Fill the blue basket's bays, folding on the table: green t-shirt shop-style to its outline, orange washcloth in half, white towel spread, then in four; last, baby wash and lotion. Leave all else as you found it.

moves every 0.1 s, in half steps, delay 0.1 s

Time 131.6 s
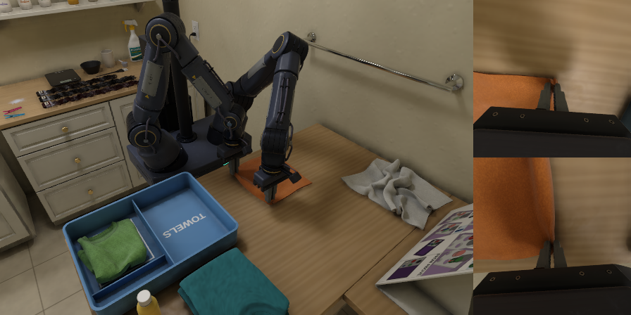C537 R495678465501600500419501441006e449557476 L525678429500600500419500441006e541576493

R467500478 L467498478
R471500482 L473500481
R481498489 L483500489
hold
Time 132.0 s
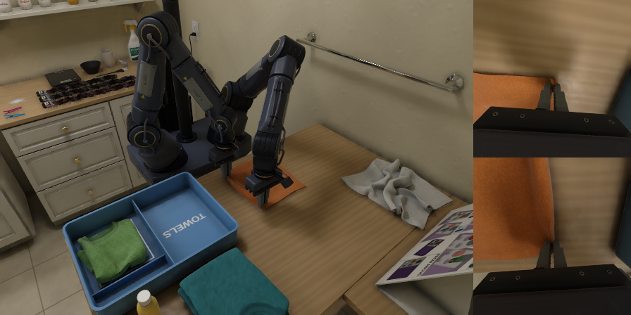C537 R489678460501600500419501441006e445556473 L519678425500600500419500441006e538578489

hold
R500500502
hold
hold
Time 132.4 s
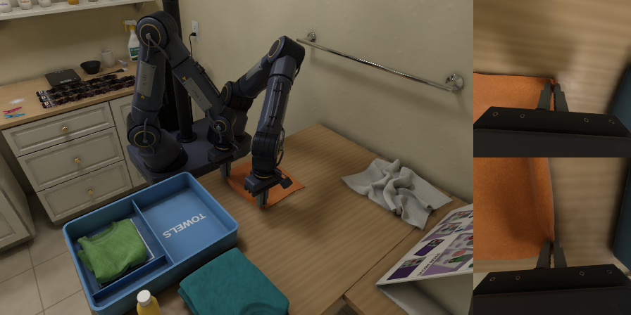C537 R489678460500600500419500441006e444556473 L518678424500600500419500441006e537578488

R500500502
hold
R500500502
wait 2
R509486510494500506500 L508488508494500506500
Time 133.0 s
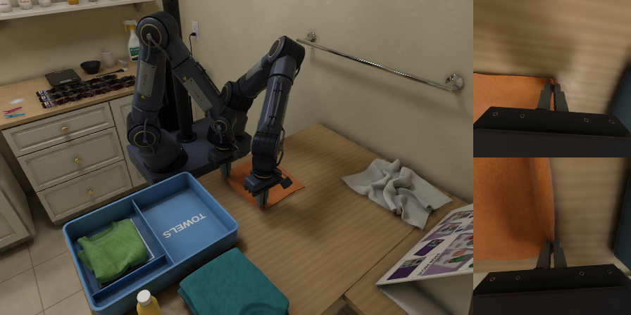C537 R489678460500600500419500441006e445556473 L518678424500600500419500441006e537578488

R519474517491500513500 L517478515491500511500
R529466524489500515500e517506551 L523470521489498515500
R527468523489500515500 L523472519489500515500
R525468521489500515500 L523472517489500515500
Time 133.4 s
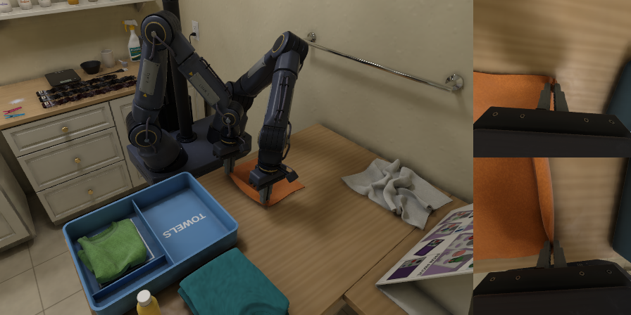C537 R493674462494600495419492441006e446556479 L521674427494600495420492441006e541576495

R525470519489500515500 L521474517491500515500
R527468521489500515500 L521472517491500515500
R525468521489500515500 L521472519489500515500
R525468521491500515500 L521472519489500515500
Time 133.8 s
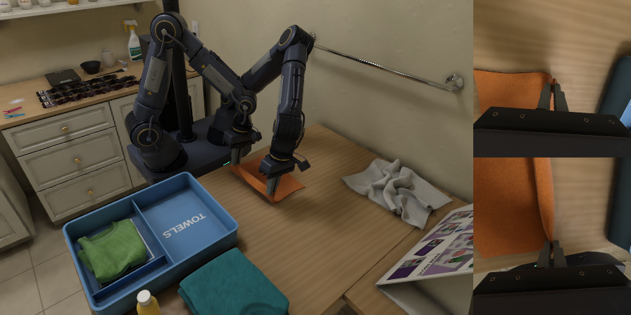C537 R498667466483598487421479443006e450558487 L526669430483598488421480442006e547574505

R525468521491500515500 L521472519489500515500
R525468521489500515500 L521472517489500517500
R523472521489498515500 L521474517489500515495
R525492521489500515500 L521492517489500515500
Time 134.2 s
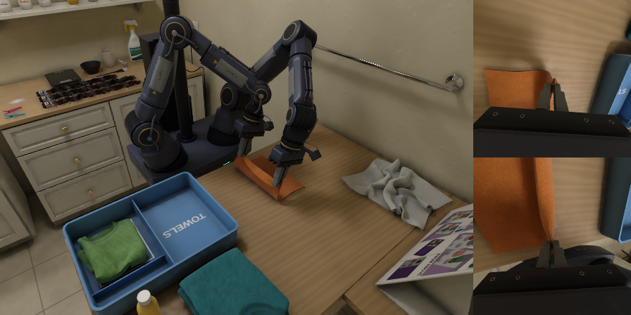C537 R504660471472594479424465445006e457563494 L532663434472594479425465445006e553573518

R525514521489500515500 L521512517489500515500
R525528521489500515500 L521524519491500517500
R525530521491500515500 L521522517491500515500
R525530521491500515500 L521522517489500515500
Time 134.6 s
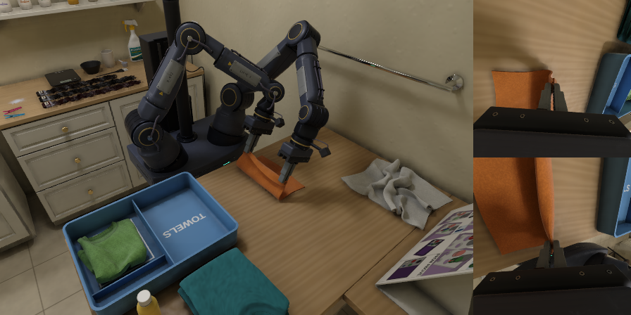C537 R510662475463589473428454448005e465569499 L536665437463589473428454448004e557575522

R525528521489500515500 L521524517489500515500
R525528521489500515500 L521524519489500515500e540538532
R525528521489500515500 L521522519489500515500
R525528521491500513500 L521522519489500515500
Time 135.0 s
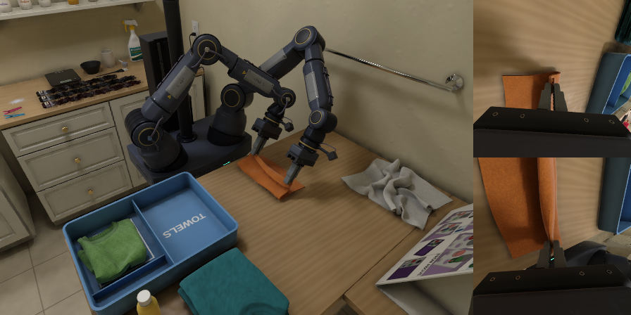C537 R515668479454582466434443452005e475580504 L541670441454582467433443451004e564582528

R525528521489500513500 L521522517489500515500
R525528521489500515500 L521522517489500515500
R523526519491500513500 L519520515491500515500
R515518511494500508500 L513514511
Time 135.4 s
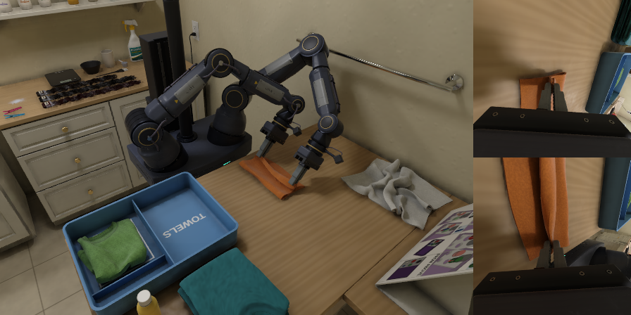C537 R521674483446574460440433456005e484593507 L546674445446574461440433456004e570590534

R498498500500500500500 L498498502500500500500
hold
hold
hold
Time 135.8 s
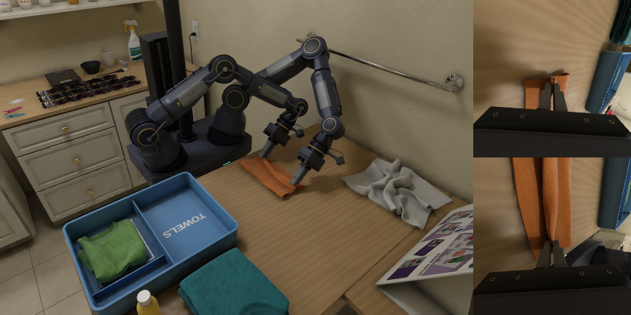C537 R522675484444572459442431457005e486596507 L547675445444573460441431457004e572591535

hold
R498500502506500492500 L500502502504500494500
R498500504511500483507 L502504502509500485514
R498500504515500477500 L502502502515500479508
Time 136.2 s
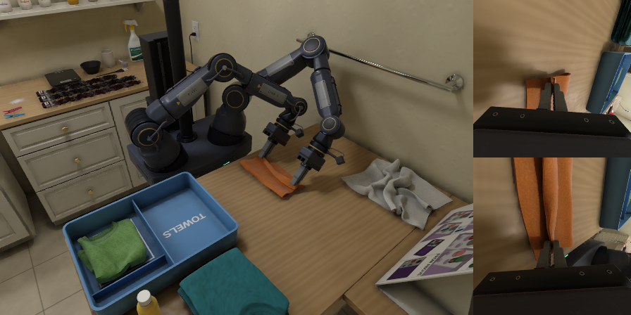C537 R523676485446575461440434456005e486595507 L547676446446575461439434456004e571591535

R498500502517500477517 L500500502517500477518
R500500502519500475500 L500500502519500475500
R502500502521500473500 L502500504521500473500
R506500504520500471500 L506500506520500471500
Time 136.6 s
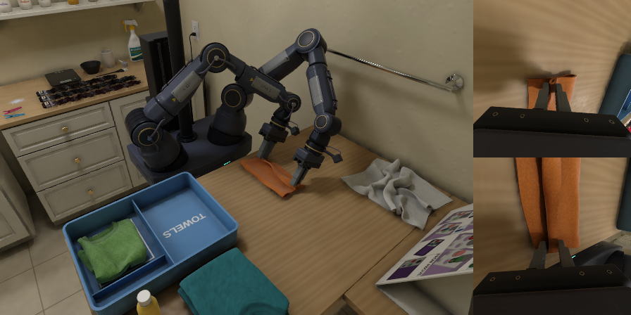C537 R523676485460587471430451449022e480585505 L548676446460587471430451449012e565583529

R508502508521500473500 L511502511521500473500
R515502513521500473500 L517502515521500473500
R519504517521500473500 L525502519519500473500
R521504519519500473500 L527502521519500473500
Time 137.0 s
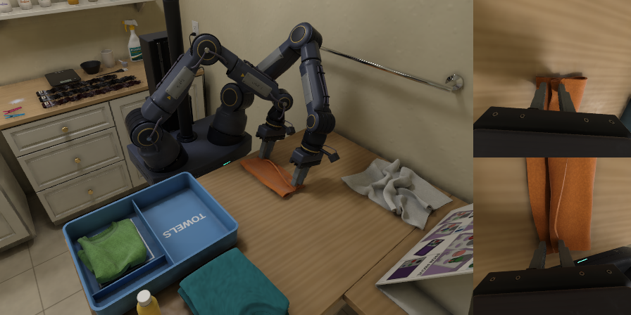C537 R526677487479597485422474443022e474576499 L551677448478596484422473444022e558576522

R523504519517500475500 L527502523519500475500
R523500519517500477500 L525500521517500475500
R523496519517500477500 L525498521515500477500
R519484517513500483500 L521484517513500483500
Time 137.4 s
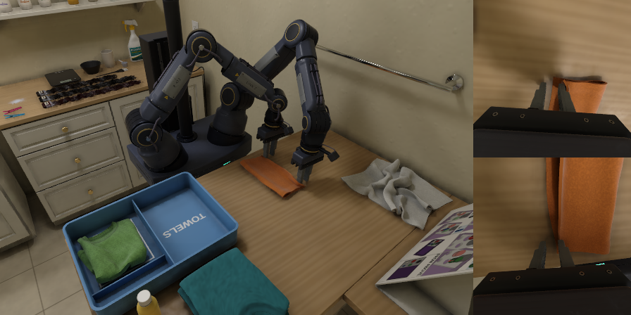C537 R531677491496600497419495441022e471572495 L557678453496600496419494441022e553573518

R511468511509500487500 L513466511509500487500
R496448498 L498446502506500492500
R479434487504500496500 L481434491
R463430474 L465432476502500498500
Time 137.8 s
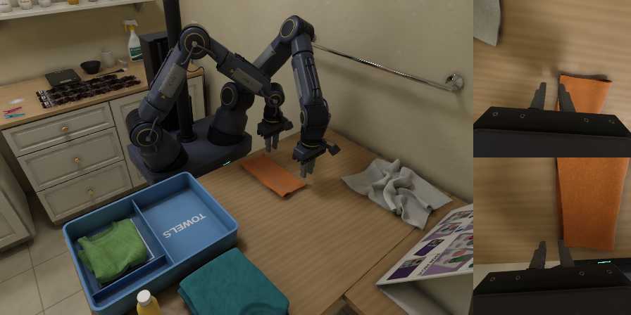C537 R532670492504600502419504441022e467568491 L559670454504600502419504441022e549570518

R454440466 L458440470
R465462476 L469462478
L488486493
hold
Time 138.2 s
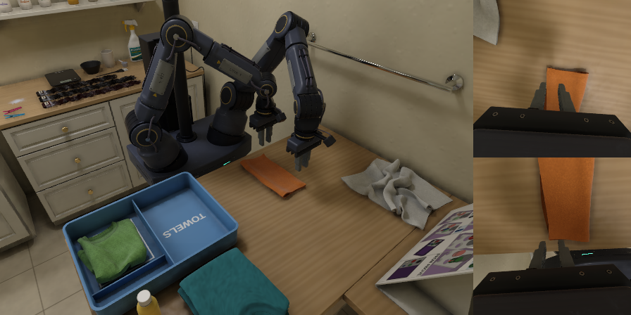C537 R525660487504600504419506441022e456561486 L553660449504600503419505441022e545567518

hold
R490502497498500500504 L490502497500500500504
R482506493498500500508 L483508491498500502509
R477512491 L479514487
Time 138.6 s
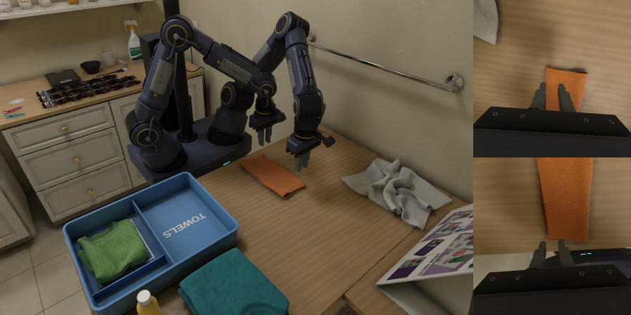C537 R525660486504600503419505441022e456561486 L552660449504600503419505441022e545567518

R475518491498500502513e498500506 L477518487498500502506
R475524491 L477522487
R476528493498500502504 L479526489498500502505
R477532491 L481532491e513516481
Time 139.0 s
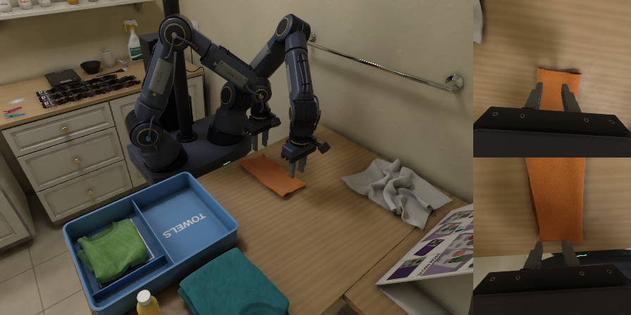C537 R520665484503600502419503441039e455560487 L547665446502600502419503441039e545569513

R482536493498500502504 L483536491498500502504
R488536497498500502500 L488536495498500502500
R490538499498500502503 L492536496498500502500
R492534498 L494534498
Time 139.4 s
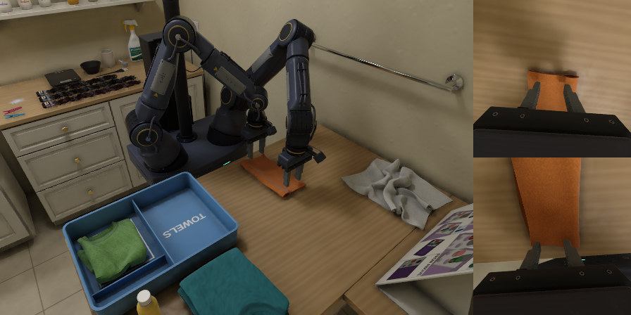C537 R517672483501600501419501441046e457561487 L545672445501600501419501441043e547571511

R494532498 L496532498498500500500
R496526498500500502500 L496526498
R498522500 L496520500500500500505
R498512500 L498512500500500500500
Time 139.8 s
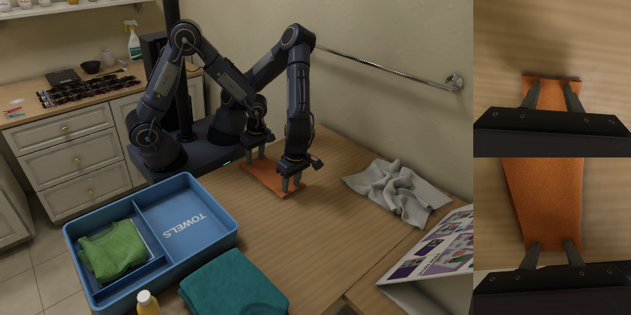C537 R516679483500600500419500441046e462564487 L545679444500600500419500441043e549574507

hold
hold
R498504500500500500493 L498504502500500500490
L498504502500500500490
hold
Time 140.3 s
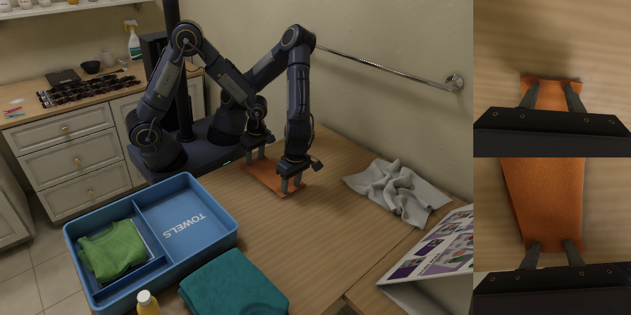C537 R516679483500600500419500441046e462564487 L545679444500600500419500441047e549574507

R498502500500500500504
hold
hold
R496504500500500500493 L498504502500500500496
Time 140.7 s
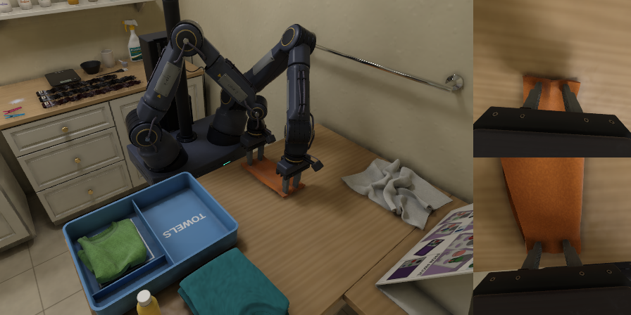C537 R516679483500600500419500441040e462564487 L545679444500600500419500441038e549574507

hold
hold
hold
R498502502500500500494 L498504502502500500493
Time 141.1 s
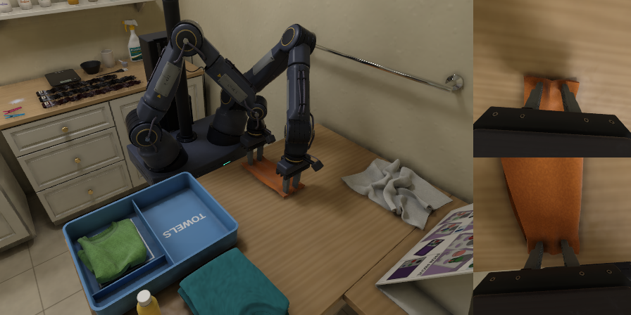C537 R516679483500600500419500441034e462564487 L545679444500600499419500441035e549574507

hold
L498504500500500500500
hold
R498504500500500500494 L498504502500500500494
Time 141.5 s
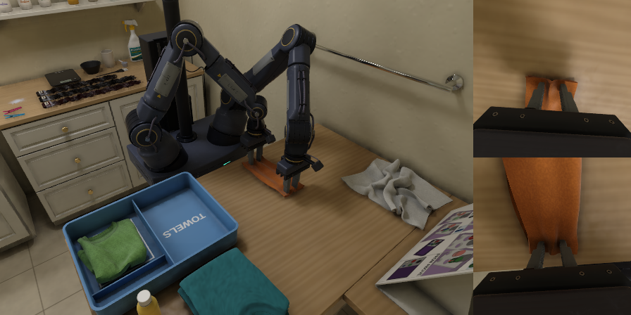C537 R516679483500600500419500441028e462564487 L545679444500600500419500441028e549574507

hold
hold
hold
R496504500500500500494 L498504502500500500493
hold
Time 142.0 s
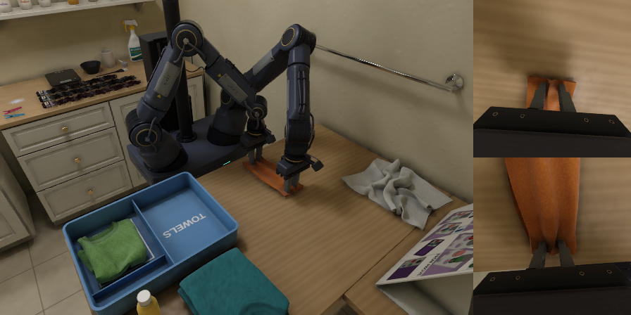C537 R516679483500600500419500441018e462564487 L545679444500600500419500441018e549574507

hold
hold
R498502500498500500493 L496504502500500500493
hold
L498504502
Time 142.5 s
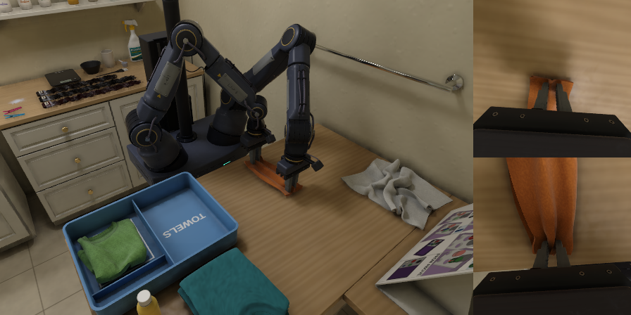C537 R516679483500600500419500441013e462564488 L545679444500600499419500441013e549574507

hold
R496504502500500500493 L498504502502500500493
R496504500500500500493
hold
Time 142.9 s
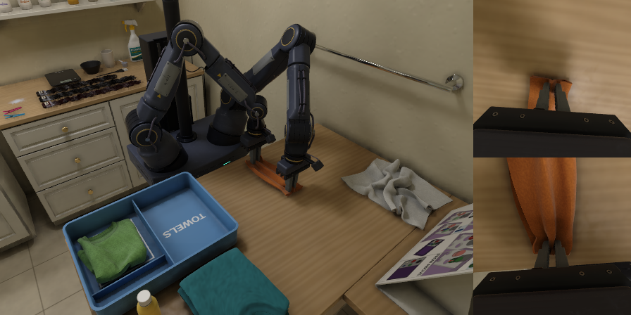C537 R516679483500600500419500441010e462564488 L545679444500600500419500441009e549574507

hold
R498504502500500500495 L498506502500500500495
hold
L498504502
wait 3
R496484500 L496486500
R494466500 L496468500
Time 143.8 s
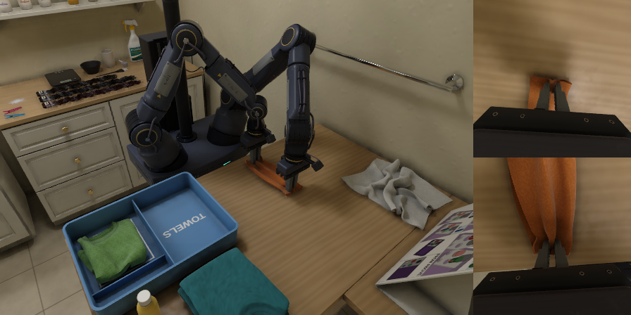C537 R516679483500600500419500441009e462564488 L545679444500600500419500441008e549574507

R492454498 L494454498
R490450495 L490448495
R485450491 L485448489
R479448485 L479448485
